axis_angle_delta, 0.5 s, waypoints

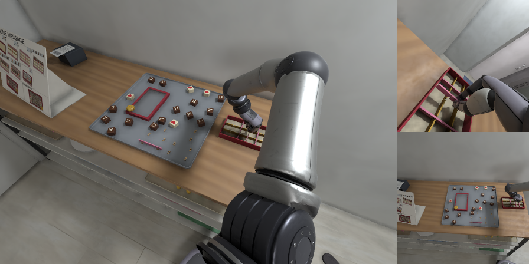R 281 -542 842, 0 -4 -100, -98 -20 1, 0, tips 13 32 105, 14 43 105, 6 37 55, -8 34 48. Base. Head -46 52. Camera 103 -57 1425, 43 -44 -78, -72 -70 0

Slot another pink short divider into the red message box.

position: 0.0 0.0 -1.3; rotation: 0.98 0.21 0.01 2.0; thumb: 0.1 0.7 -0.2; index: 0.0 -0.4 -0.1; middle: 0.0 0.0 0.0; ring: 0.0 0.1 0.0
base: 0.0 0.0 0.0
